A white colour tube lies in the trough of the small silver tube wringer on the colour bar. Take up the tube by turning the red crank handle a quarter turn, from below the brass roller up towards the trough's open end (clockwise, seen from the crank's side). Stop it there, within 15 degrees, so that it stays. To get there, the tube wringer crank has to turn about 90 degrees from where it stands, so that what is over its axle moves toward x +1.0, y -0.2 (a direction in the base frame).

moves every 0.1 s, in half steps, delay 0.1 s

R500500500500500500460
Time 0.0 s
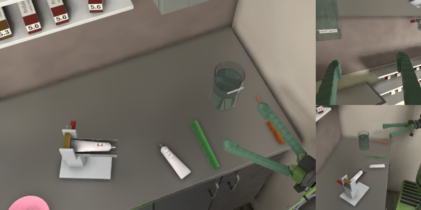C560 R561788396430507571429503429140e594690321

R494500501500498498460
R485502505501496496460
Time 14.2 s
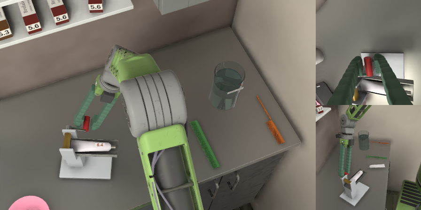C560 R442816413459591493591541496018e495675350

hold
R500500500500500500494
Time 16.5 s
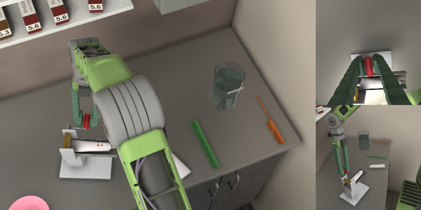C560 R443812413489599492599511496030e484675346

hold
hold
R502492502500500500530
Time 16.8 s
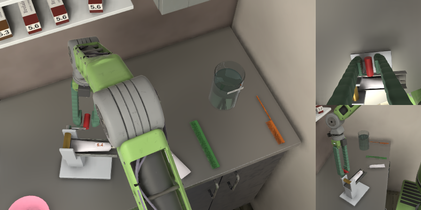C560 R443812413489599492599511496030e484675347

R503478505
R509454504
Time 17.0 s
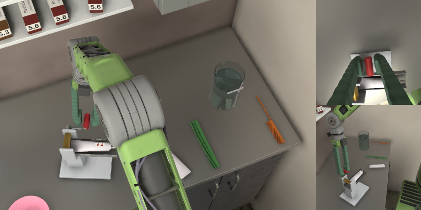C560 R444810413489599492599511496030e484674346

R516428501
R526418489
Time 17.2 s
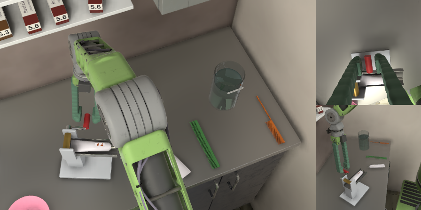C560 R445802413489599492599511496041e486670343

R539432464
R541454453
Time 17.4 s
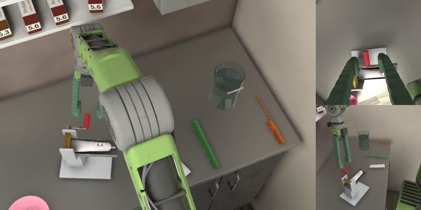C560 R451793409488599493599511495060e490664339

R532476459
R517492475
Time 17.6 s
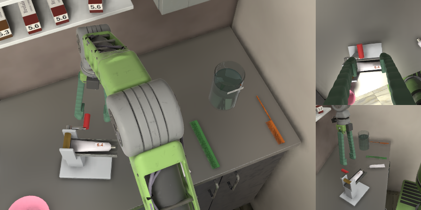C560 R454791404488599493599511496060e492659334

R506500491
hold
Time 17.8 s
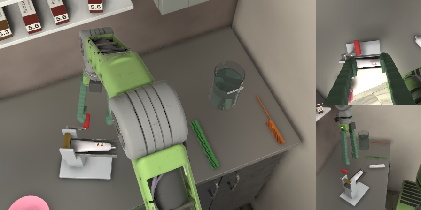C560 R454791404489599492599511496060e493659333

R500500500
hold
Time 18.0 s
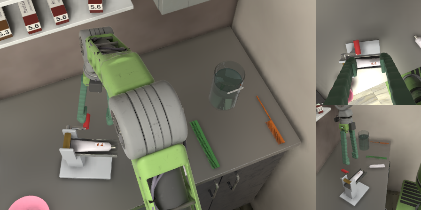C560 R454791404489599492599511496060e492659334

R500500500
hold
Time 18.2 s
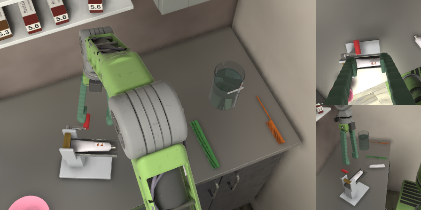C560 R454791404489599492599511496060e492659334

hold
hold
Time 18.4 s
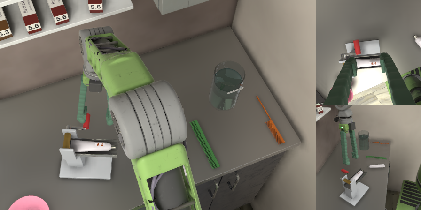C560 R454791404489599492599511496060e492659334

hold
hold
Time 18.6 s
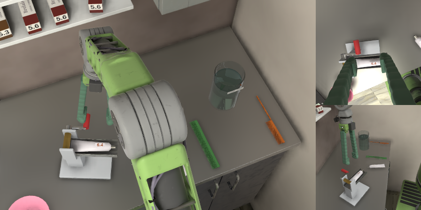C560 R454791404489599492599511496060e492659334

hold
hold
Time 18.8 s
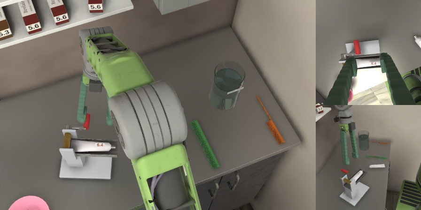C560 R454791404489599492599511496060e492659334

done
